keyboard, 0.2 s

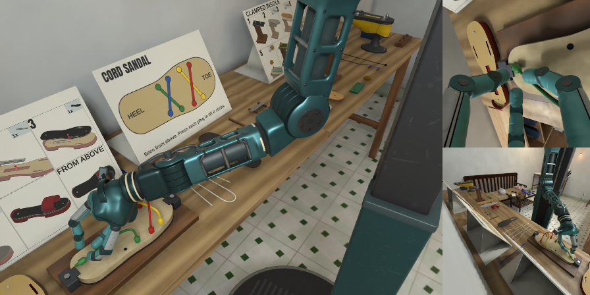R -275 584 422, -53 80 -27, 84 54 -6, 20, tips 0 -19 153, 16 9 152, -16 9 152. Base. Camera 669, -1 62 79, 100 1 0

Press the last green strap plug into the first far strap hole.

> a1 f2 k1 x1
